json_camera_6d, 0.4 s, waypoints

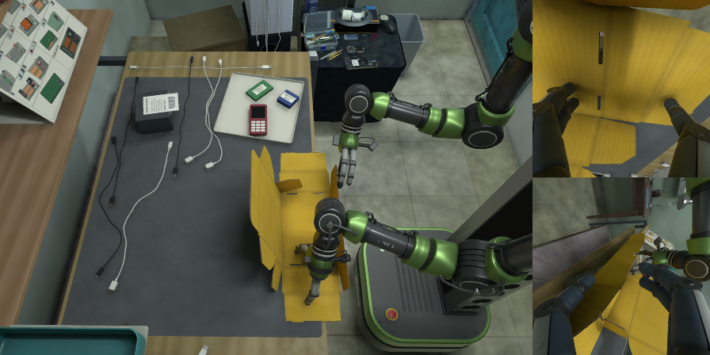R 224 9 1173, -16 98 -15, -1 -15 -99, 62, tips 0 -46 146, 12 32 147, -12 32 147. L 104 263 1088, -22 49 84, 9 87 -48, 121, tips 0 70 145, 12 -69 146, -12 -67 146. Base. Camera 1890, -1 -51 -86
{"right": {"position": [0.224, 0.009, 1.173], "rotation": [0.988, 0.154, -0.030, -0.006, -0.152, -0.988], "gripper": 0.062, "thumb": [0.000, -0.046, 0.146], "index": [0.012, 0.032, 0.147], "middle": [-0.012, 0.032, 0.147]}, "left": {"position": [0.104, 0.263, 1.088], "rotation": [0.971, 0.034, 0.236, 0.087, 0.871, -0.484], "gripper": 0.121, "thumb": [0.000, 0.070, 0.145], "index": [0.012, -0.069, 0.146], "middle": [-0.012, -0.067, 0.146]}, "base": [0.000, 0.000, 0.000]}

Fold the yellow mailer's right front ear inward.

{"right": {"position": [0.230, -0.003, 1.197], "rotation": [0.992, 0.121, 0.044, 0.068, -0.195, -0.978], "gripper": 0.049, "thumb": [0.000, -0.034, 0.145], "index": [0.012, 0.033, 0.147], "middle": [-0.012, 0.033, 0.147]}, "left": {"position": [0.107, 0.274, 1.104], "rotation": [0.972, 0.030, 0.235, 0.095, 0.858, -0.504], "gripper": 0.106, "thumb": [0.000, 0.054, 0.149], "index": [0.012, -0.030, 0.150], "middle": [-0.012, -0.067, 0.147]}, "base": [0.000, 0.000, 0.000]}
